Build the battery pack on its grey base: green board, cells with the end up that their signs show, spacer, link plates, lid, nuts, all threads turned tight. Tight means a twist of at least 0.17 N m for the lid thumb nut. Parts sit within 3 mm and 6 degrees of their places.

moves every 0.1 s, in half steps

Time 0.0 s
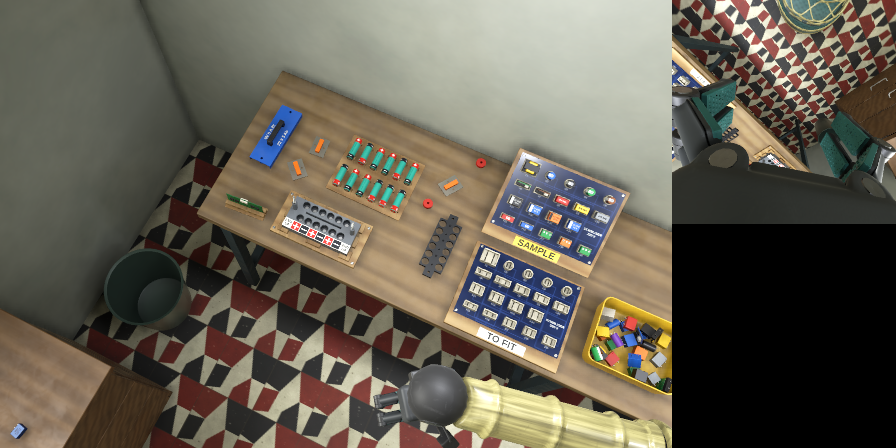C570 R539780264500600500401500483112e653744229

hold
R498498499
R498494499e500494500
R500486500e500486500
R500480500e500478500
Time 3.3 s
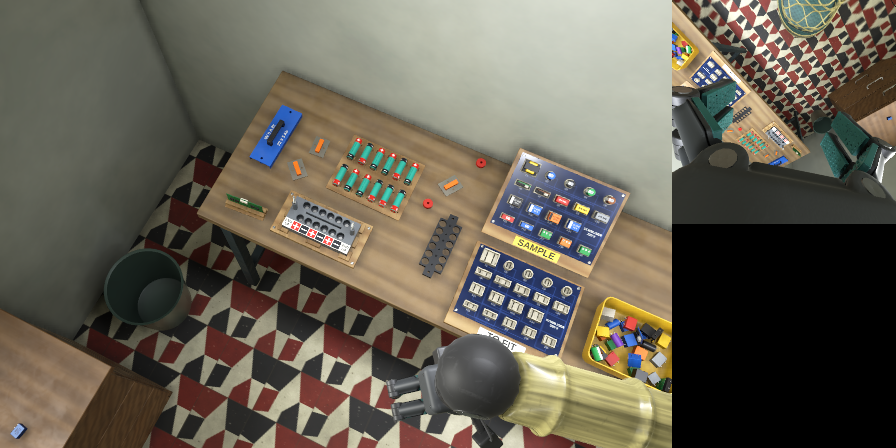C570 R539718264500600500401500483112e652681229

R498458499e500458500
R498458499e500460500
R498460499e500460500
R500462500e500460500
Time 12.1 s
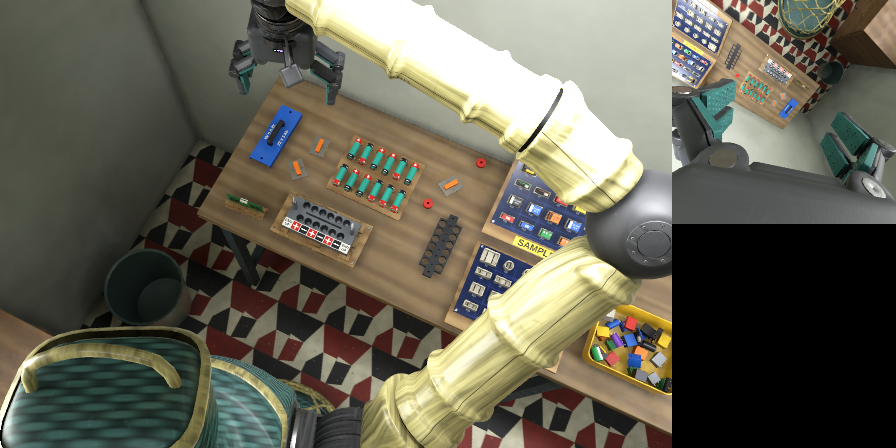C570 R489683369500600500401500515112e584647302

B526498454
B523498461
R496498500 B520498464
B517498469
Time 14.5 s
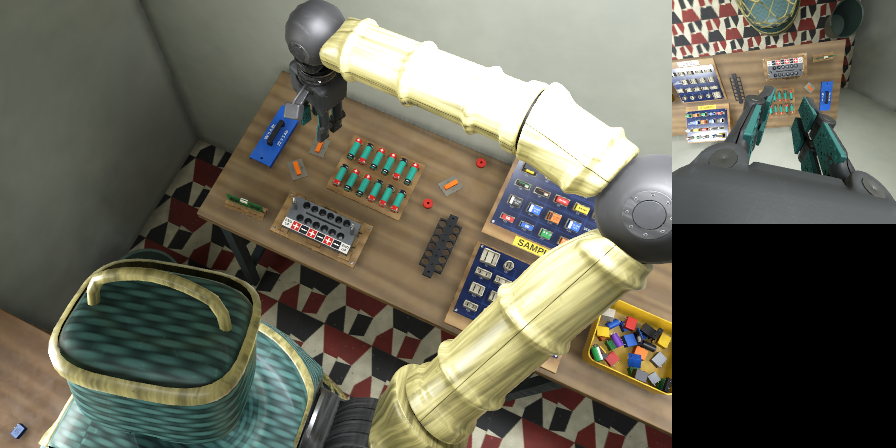C570 R496727380501600500433501574034e586645305

R452596513502528501500e457502550
R452596513502528501500e453504553
R452598513502528501500e448506555
R453598511500528500500e445510556
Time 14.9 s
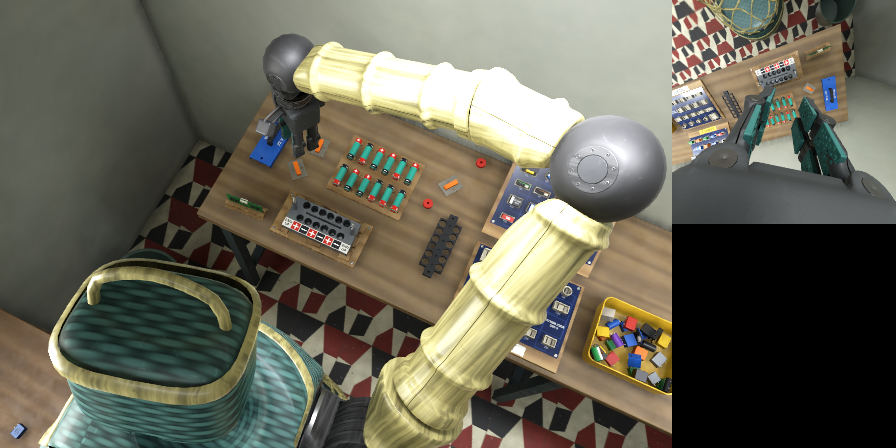C570 R484751384501600500453500588034e575646317

R453598511499528502500e440512558
R454596514502526501500
R454598514502528501500
R452598513502528501500
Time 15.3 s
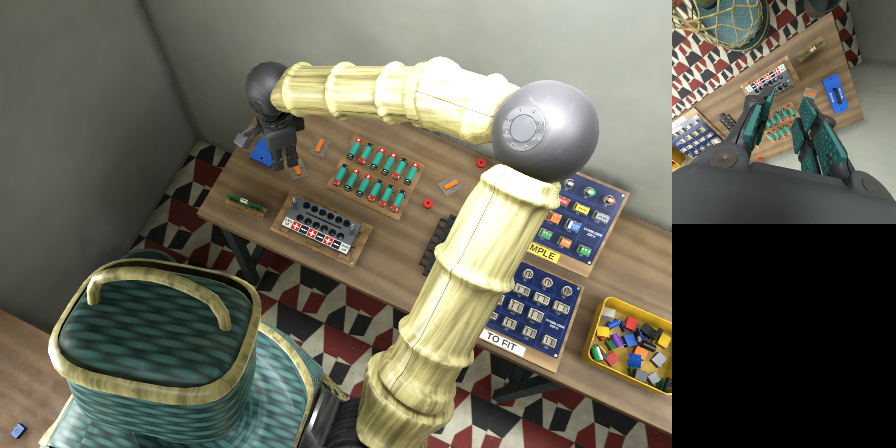C570 R474773386500600500473501596034e561649330

R452598513502528501500e423524557
R454598514502528501500e417524554
R453598511502528501500e417530554
R453598511502530501500e416534553
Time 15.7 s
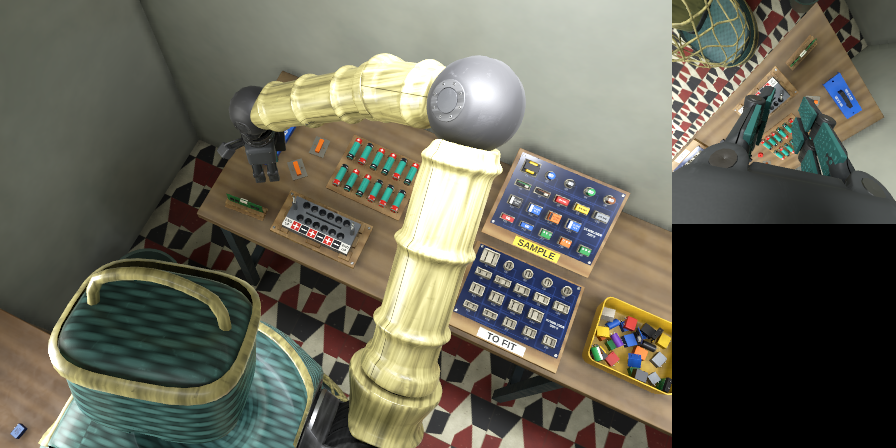C570 R464794389500600500493500600034e544655343

R454598514500530500500e412540552
R454598514502532501500e409544548
R455598512502534501500e410546542
R457596513502536501500e410548537
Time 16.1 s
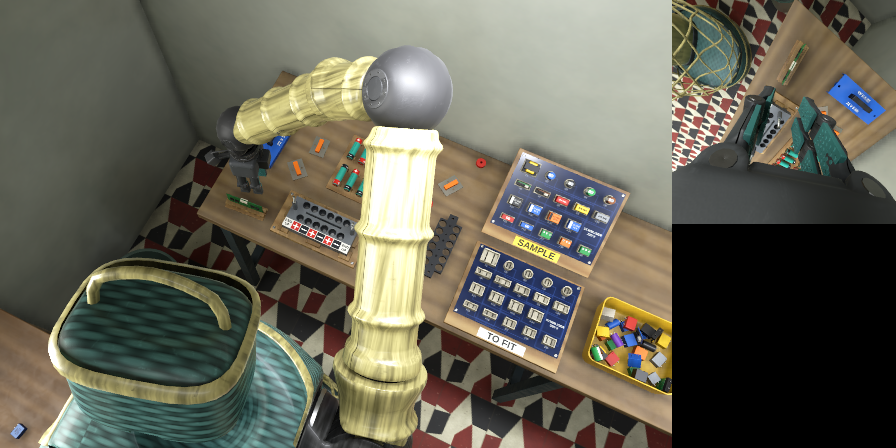C570 R455816391500600499518501598034e525665354

R459594512502536501500e430562540
R459592512502528501500e469586547
R462590511502518501500e499604550
R471572511502510501500e510594540
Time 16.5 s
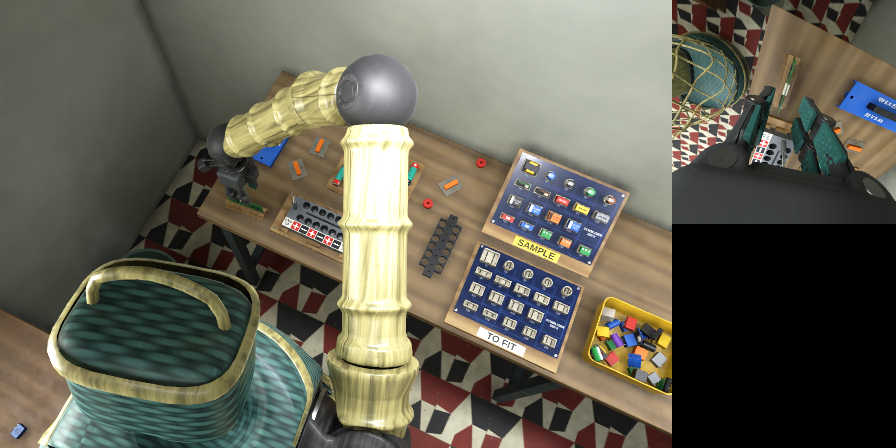C570 R446836394500600499536501593034e517683364

R481550507e514570526
R488526501e511540514
hold
hold
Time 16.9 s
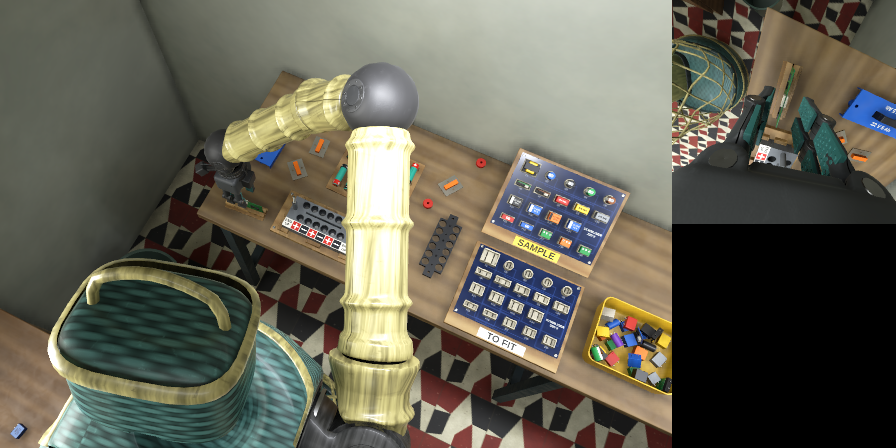C570 R444841394500600500537500593034e519693367

hold
hold
hold
R502518501e512526508
R502536501500500500490e522552515
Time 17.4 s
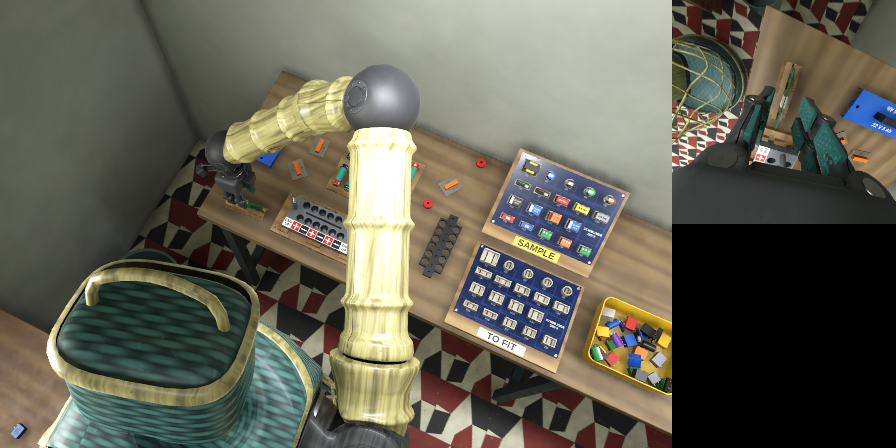C570 R444842394500600500537500593034e520694368

R502542501e516550514
R502536501
R500530500e498530508
R498526499e506532507
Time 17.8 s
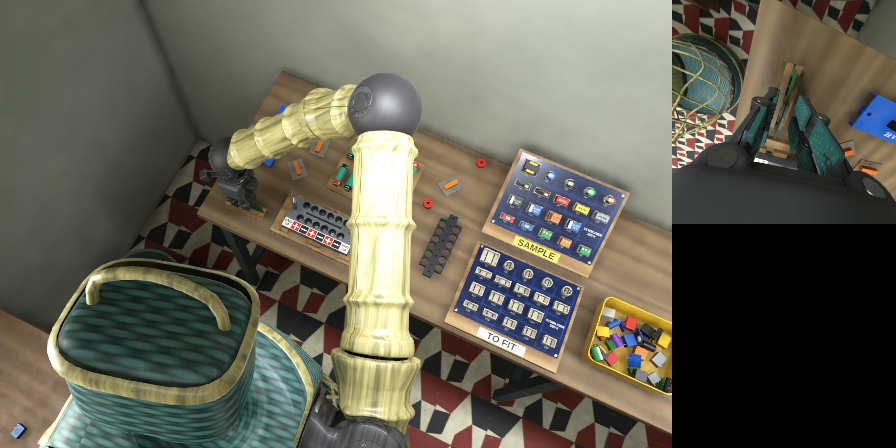C570 R444850395500600500537500593024e522703370

R500516500e507518503
hold
hold
R498498499500500500476
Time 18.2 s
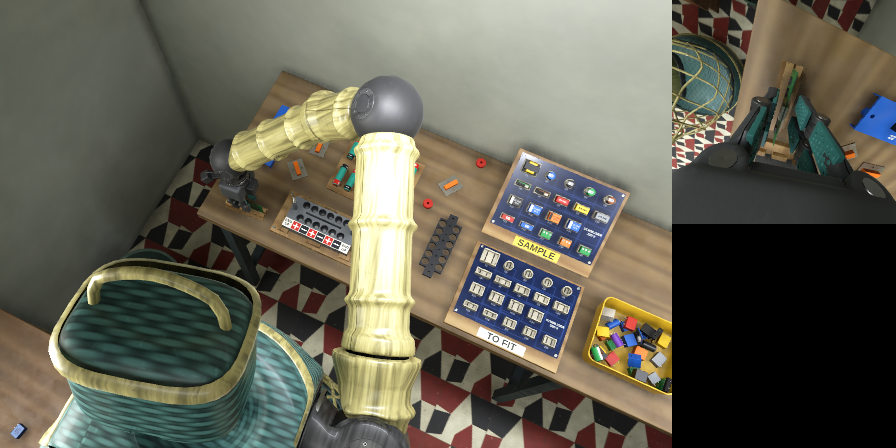C570 R444852395500600500537500593024e523706371

hold
hold
hold
R501496498
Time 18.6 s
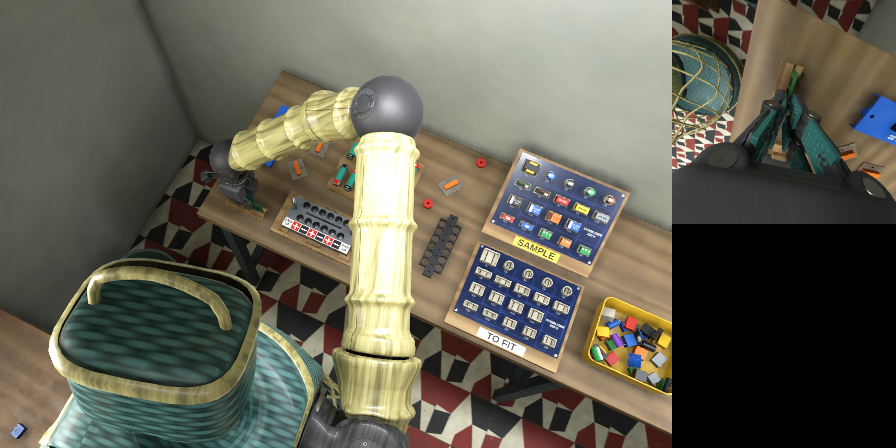C570 R444852395500600500537500593007e523706371

R501478498
R504458500
R522440495
R544430490498502499500
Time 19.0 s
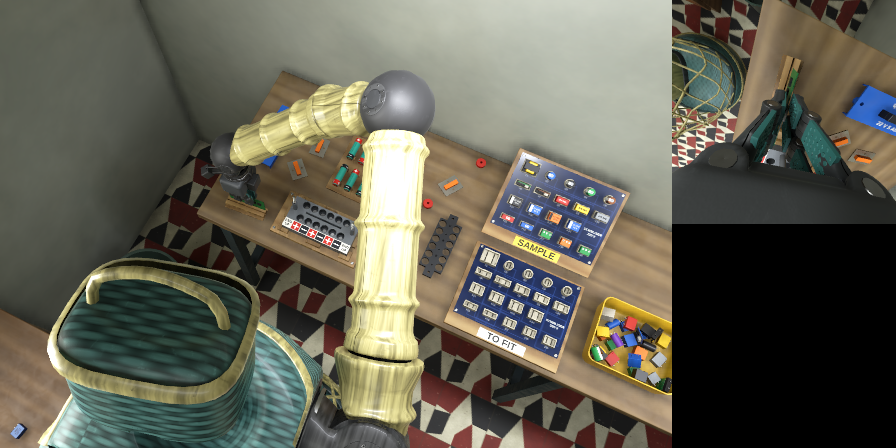C570 R446844394500600501537500593007e527700369

R560424484498504499500
R569426484
R574430484500502500500
R577436481498502499500e572440459
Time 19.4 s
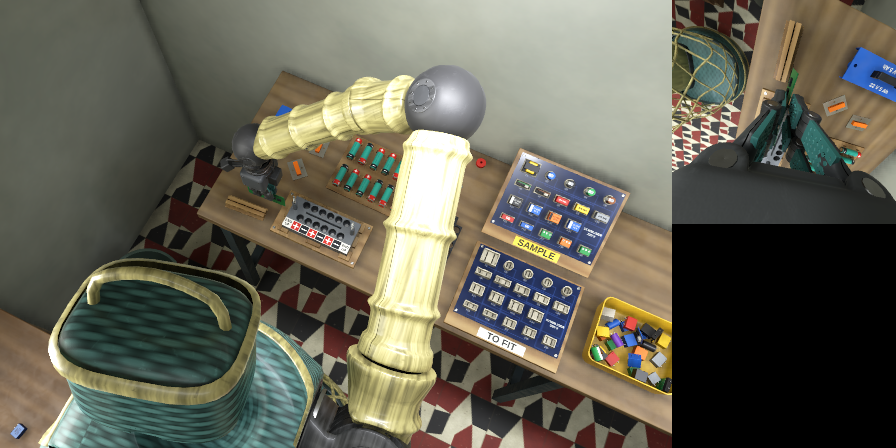C570 R463826390500600501539500592007e542686362

R583442479498502499500
R587450479498504499500
R593468479
R596490479498502499500
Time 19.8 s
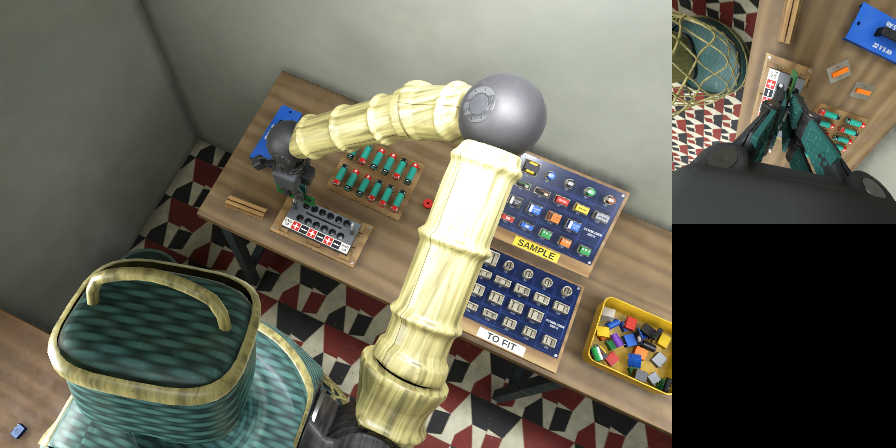C570 R482817386500600500541500591007e559676352

R584528480500502500500
R567560485501504498500
R542582491
R522590495e488548530
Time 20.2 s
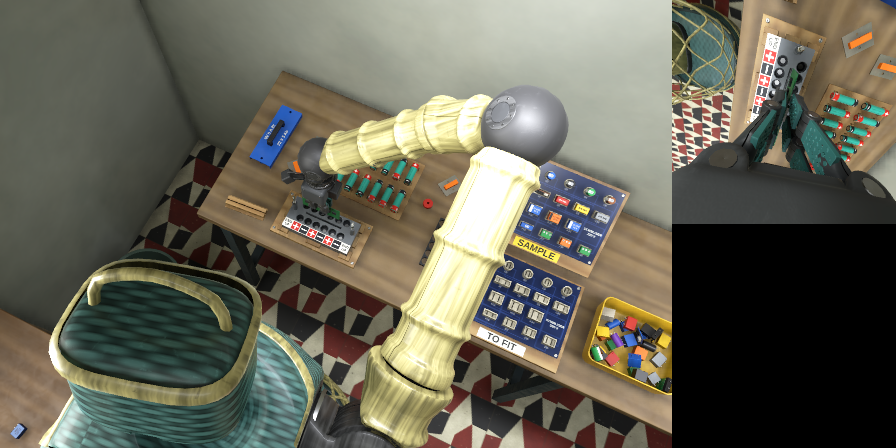C570 R494828383500600500542500591007e567681350

R510574498e483542527
R505550498500502500500e484526519
R501522498e493514510
hold
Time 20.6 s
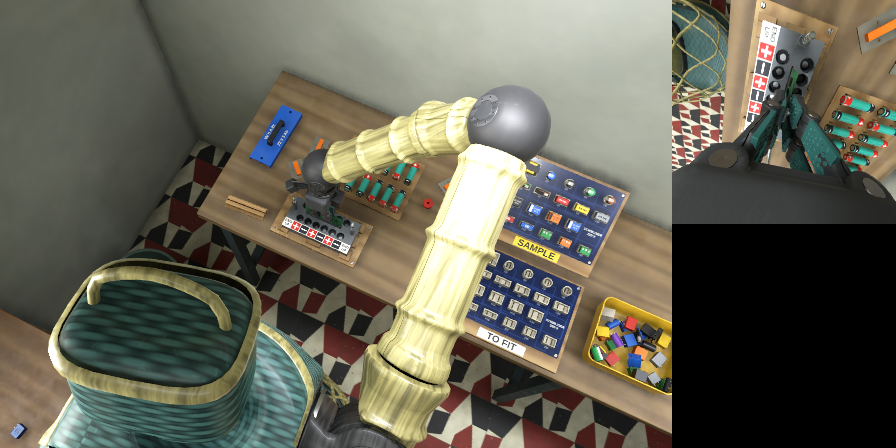C570 R496840383500600500543500590007e565688355

hold
hold
R497508501500500496500
R497514501500500491500
R496514500499500493500
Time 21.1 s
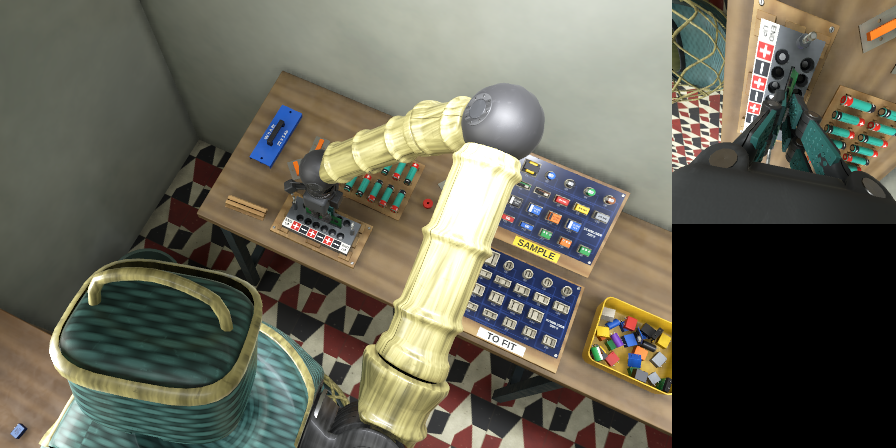C570 R496842383503600500543499590007e562688356

R497510501
R500508500
hold
R498502499
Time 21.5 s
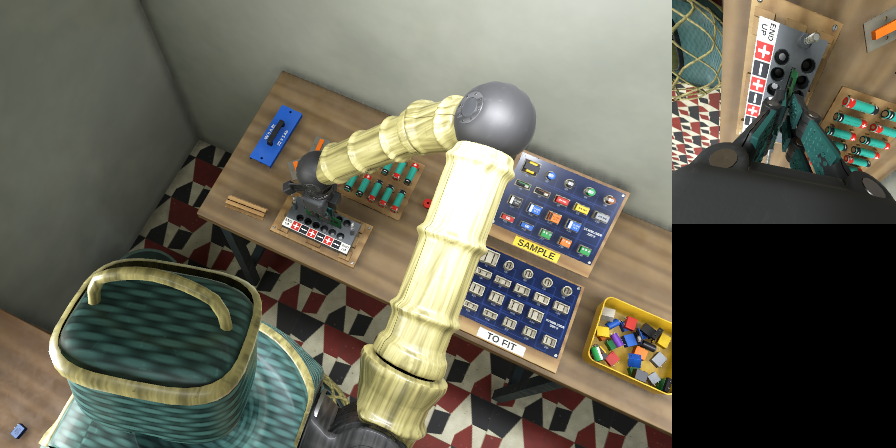C570 R495844383504600499543499590007e560690357

R496502500
R497502501501500503500
R503504499504500506500
R504510500504500506500
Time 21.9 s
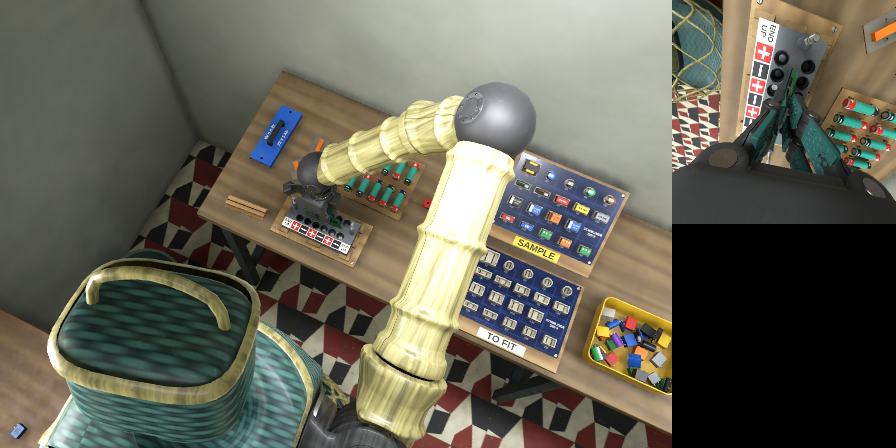C570 R495844383503600500543499590007e561690357

R503516499
R500522500
R498522499500500500500
R500514500
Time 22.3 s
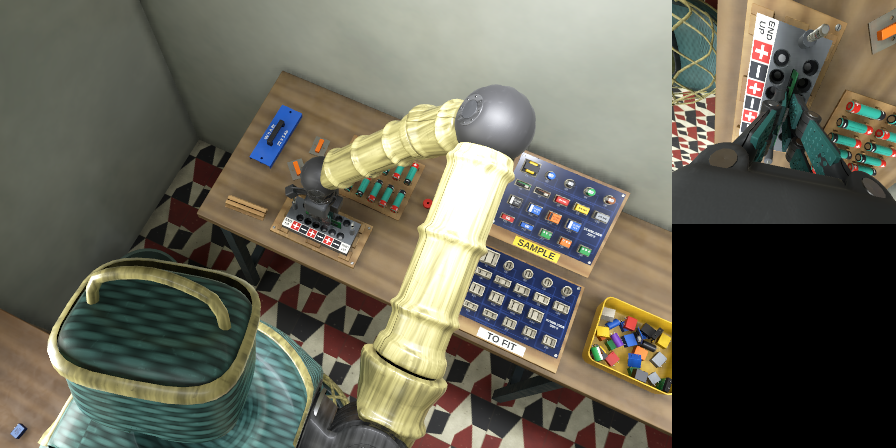C570 R495848383501600501543499590008e561693358

hold
hold
R500504500500500500511
hold
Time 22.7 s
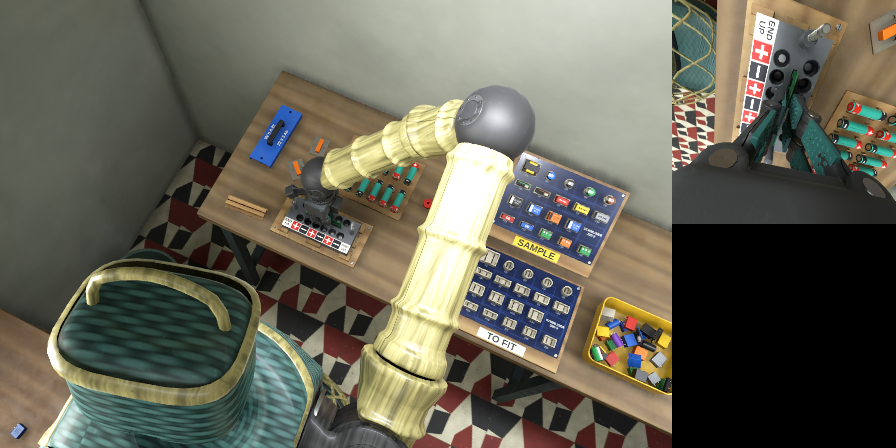C570 R495849383501600501543499590014e562694358

hold
hold
R500490500501498503500
R500474500501494503500
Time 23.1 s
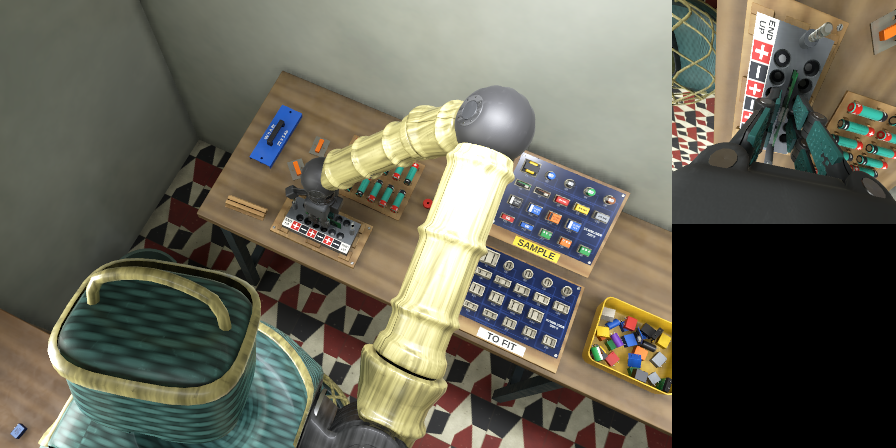C570 R495848383500600501543499590019e562693358

R504464502502486505500
R507460503505476509500
R515462507505468513500
R519468511502464514500
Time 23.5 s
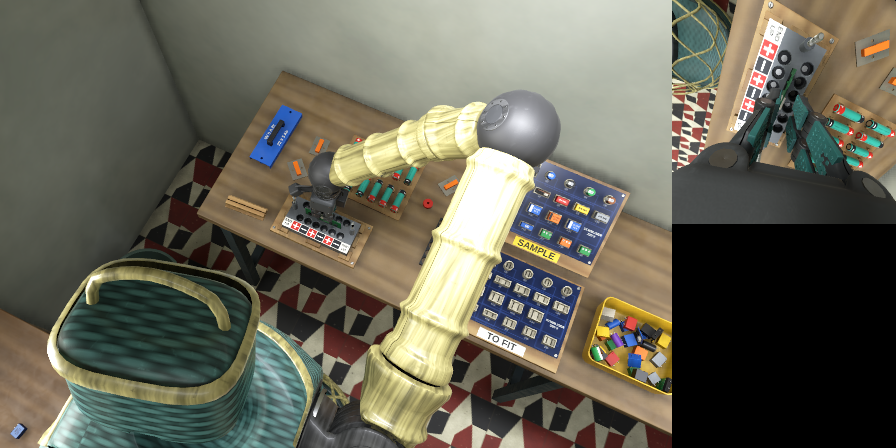C570 R497840384494600504527498596019e570689352

R524478515502464514503
R528484520501464516500
R533488524500464515500
R538492527500464515500
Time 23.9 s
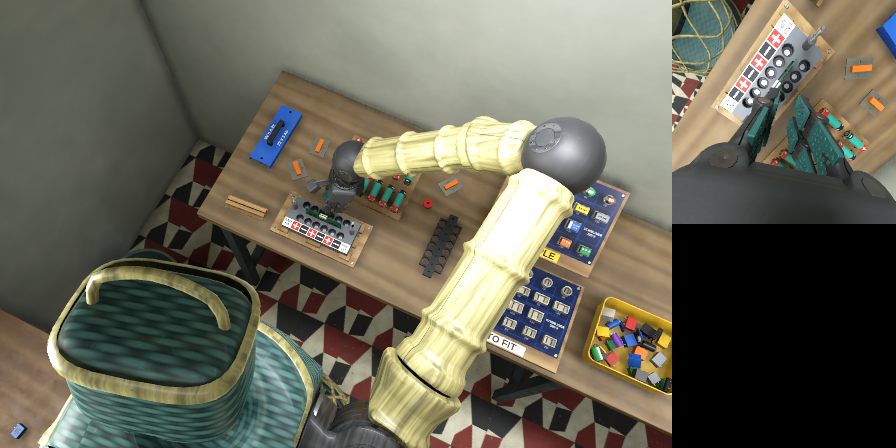C570 R503836388482598501501499600022e587695344

R540500528498464514500
R544504529498464514500
R542508533498464514500
R545512532496464514500
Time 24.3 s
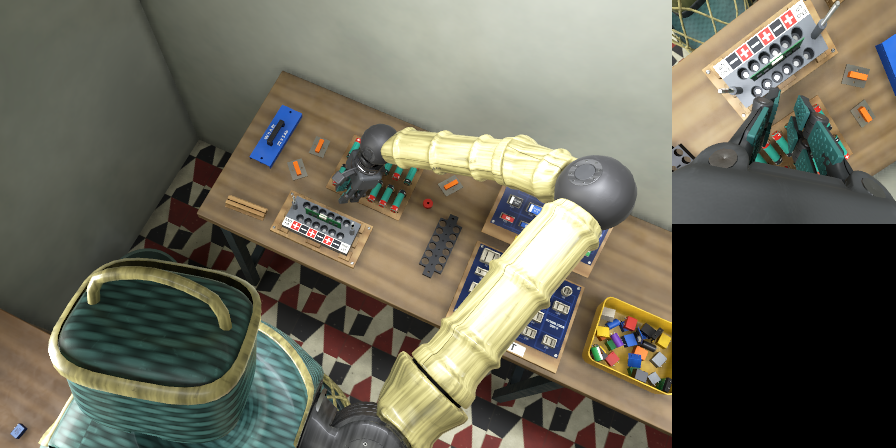C570 R513836394472596493474499597022e603709336

R545516532493464515500
R542518533493464515500
R540520532494464513500
R537520530494464513500
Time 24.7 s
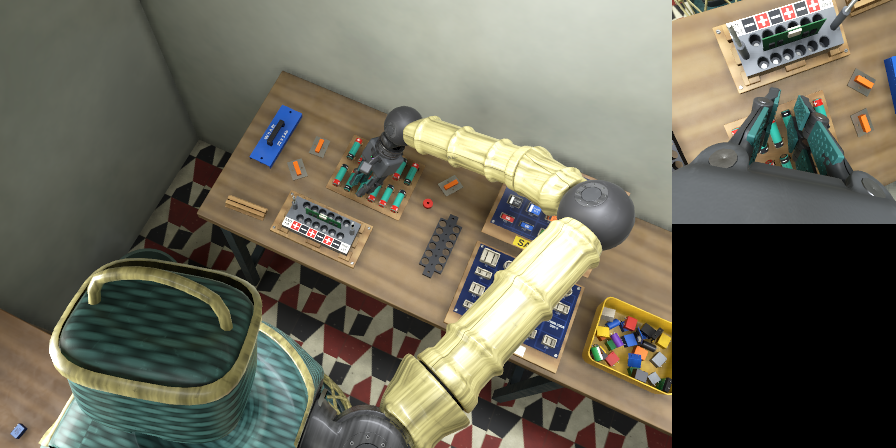C570 R522840401466592480449500586022e608725334

R535520529492466512500
R533522529490464511500
R530522525491464509500
R525522523491464509500
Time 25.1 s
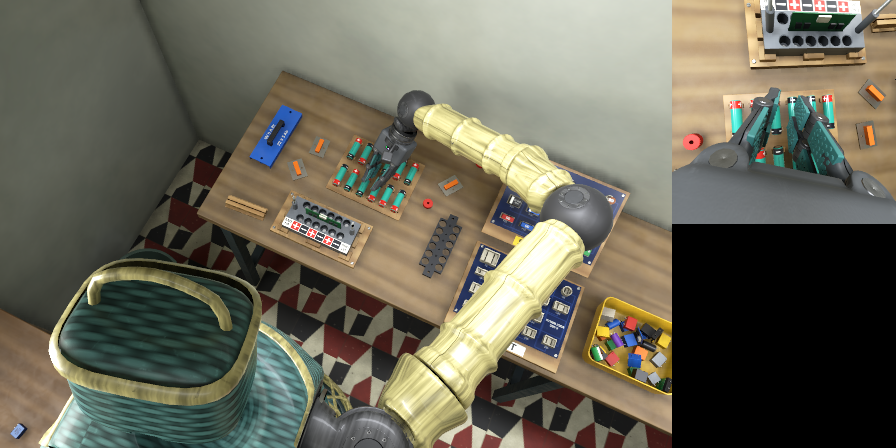C570 R530845407465587464428500569022e604736338

R521520516489464508500
R514518513488464508500
R508514511489470506500
R502510505492478503500
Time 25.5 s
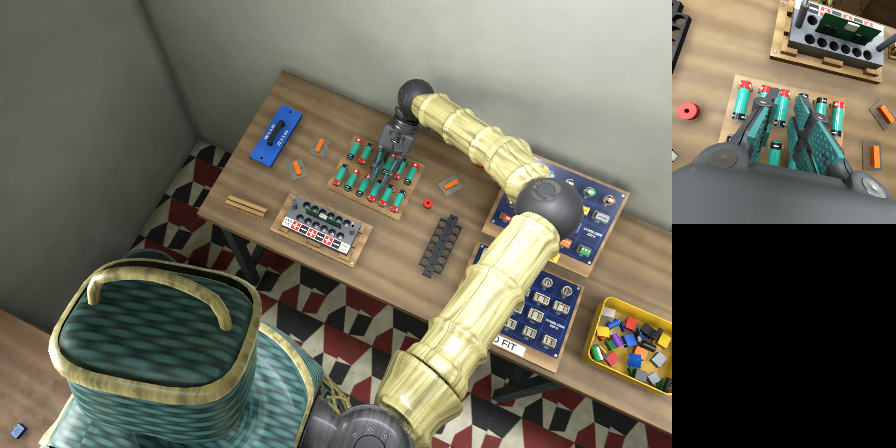C570 R533849410471581449413499549022e596744345

R499504502496486500500
hold
hold
hold
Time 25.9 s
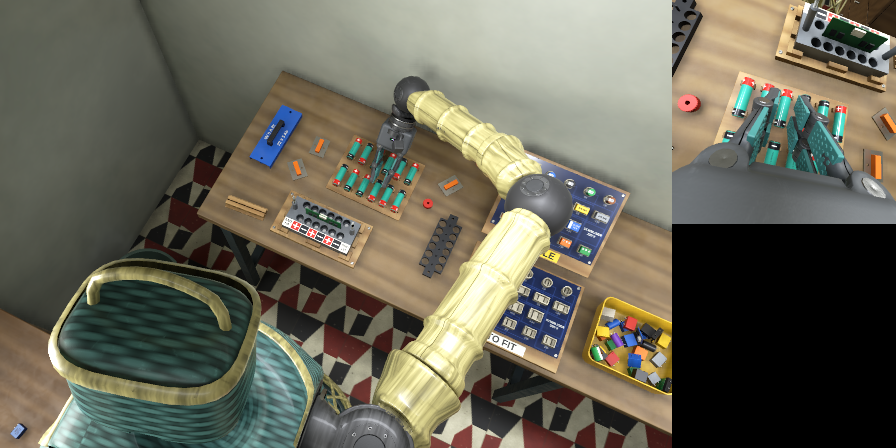C570 R533849411474580446410500544022e593745347

R499516502
R496528503500502500500
R496530503
R498524504
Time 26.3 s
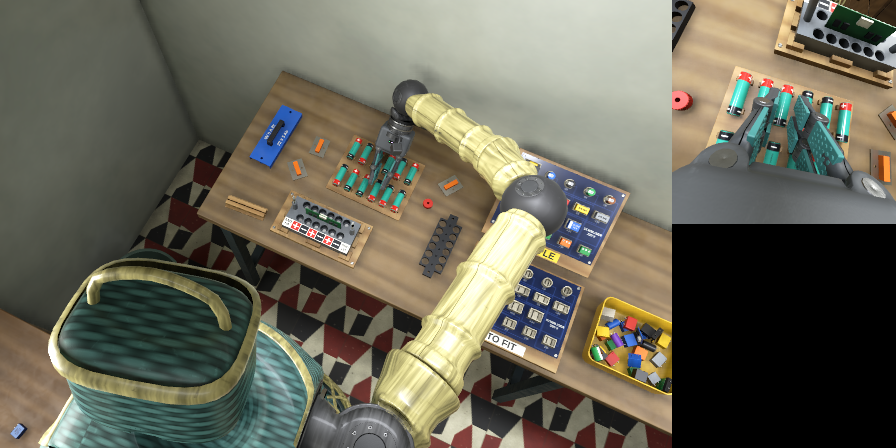C570 R533854411473580446410500545022e592748347

R499520502
R498518499
R498512499
hold
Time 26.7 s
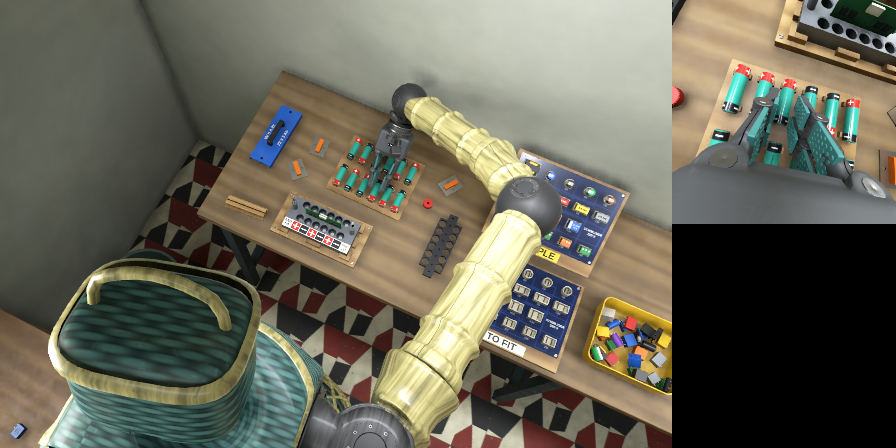C570 R533857412473580446410500545021e591750348

hold
R500502500500502500479
hold
R498500499500500500500
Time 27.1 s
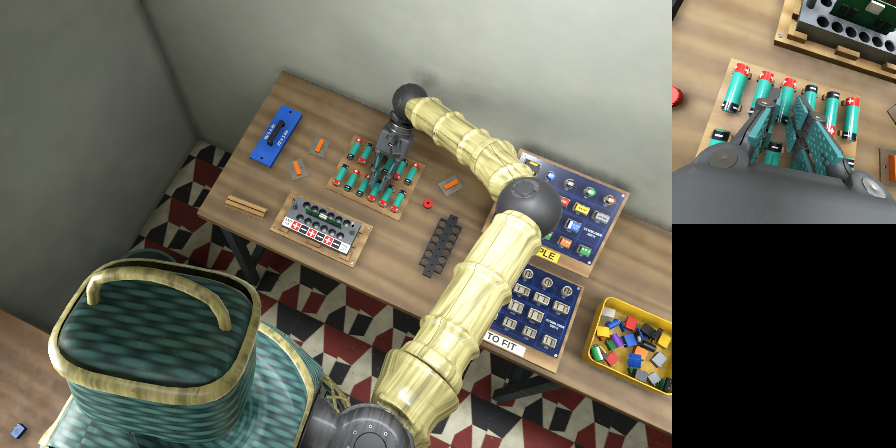C570 R533858412473580446411500545017e591751348

hold
R498492499503500499500
R499476497503502499500
R500464496509506495500e524456487
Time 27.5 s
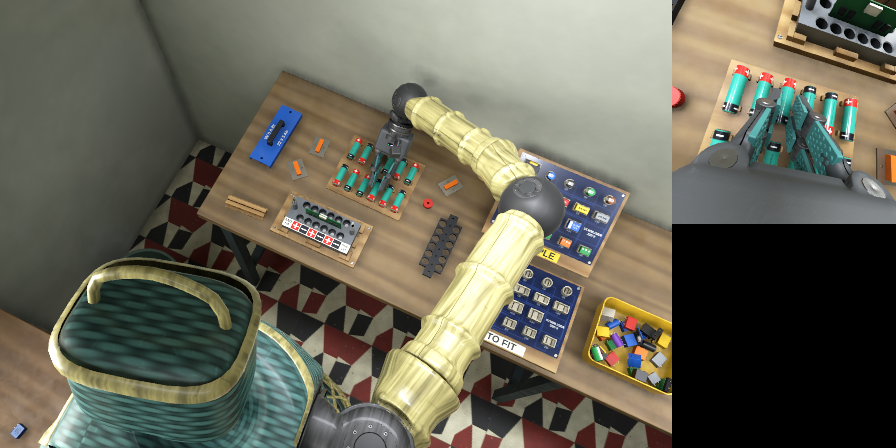C570 R533856411473581447411500546017e592749347

R498460490518510491500
R490458484525514485500
R484460477527516484500
R480460473527516484500
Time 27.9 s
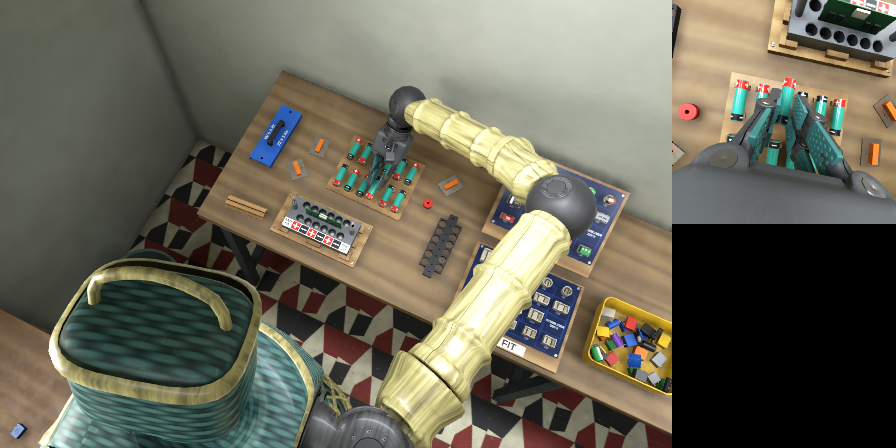C570 R531848409477589461415501553017e600734341

R478460468528516482500
R475462464527516480500
R469462461525516479500
R467466458525516481500
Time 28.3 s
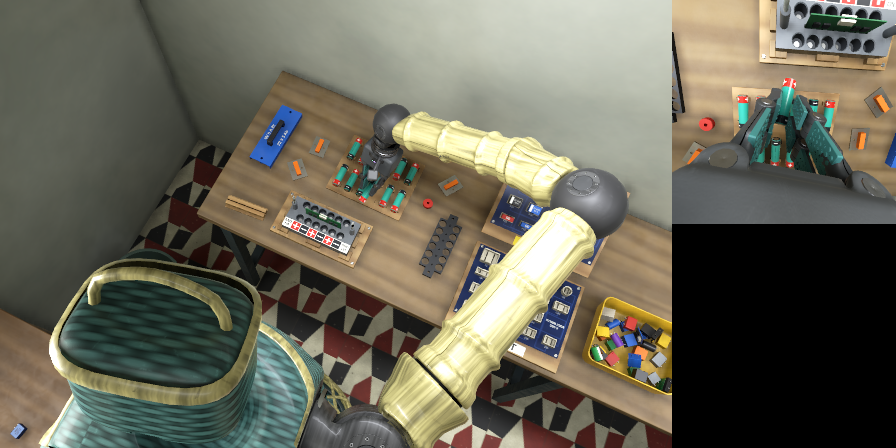C570 R526839401488598486423500564017e603717337

R466468455525516479500
R464472454524516478500
R462474454523516475500
R460478453521516474500
